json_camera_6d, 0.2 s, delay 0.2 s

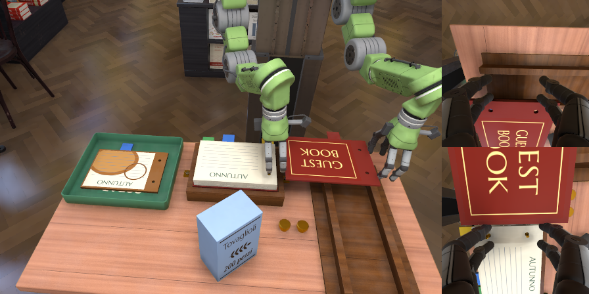R 154 26 915, 13 73 67, -8 68 -73, 80, tips 18 -48 147, 18 48 147, -18 48 147, -18 -48 147. L 446 44 895, -10 71 69, -8 69 -72, 79, tips 18 48 146, 18 -48 146, -18 -48 147, -18 48 147. Base. Camera 1609, 0 -72 -69
{"right": {"position": [0.154, 0.026, 0.915], "rotation": [0.988, -0.035, -0.148, -0.085, 0.682, -0.726], "gripper": 0.080, "thumb": [0.018, -0.048, 0.147], "index": [0.018, 0.048, 0.147], "middle": [-0.018, 0.048, 0.147], "ring": [-0.018, -0.048, 0.147]}, "left": {"position": [0.446, 0.044, 0.895], "rotation": [0.991, 0.133, 0.012, -0.084, 0.688, -0.721], "gripper": 0.079, "thumb": [0.018, 0.048, 0.146], "index": [0.018, -0.048, 0.146], "middle": [-0.018, -0.048, 0.147], "ring": [-0.018, 0.048, 0.147]}, "base": [0.000, 0.000, 0.000]}

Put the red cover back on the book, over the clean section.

{"right": {"position": [0.076, 0.014, 0.927], "rotation": [0.989, -0.040, -0.142, -0.075, 0.691, -0.719], "gripper": 0.080, "thumb": [0.020, -0.048, 0.147], "index": [0.018, 0.048, 0.147], "middle": [-0.018, 0.048, 0.147], "ring": [-0.018, -0.049, 0.147]}, "left": {"position": [0.359, 0.031, 0.908], "rotation": [0.990, 0.142, 0.025, -0.081, 0.694, -0.716], "gripper": 0.079, "thumb": [0.018, 0.048, 0.146], "index": [0.018, -0.048, 0.146], "middle": [-0.018, -0.047, 0.147], "ring": [-0.018, 0.050, 0.147]}, "base": [0.000, 0.000, 0.000]}
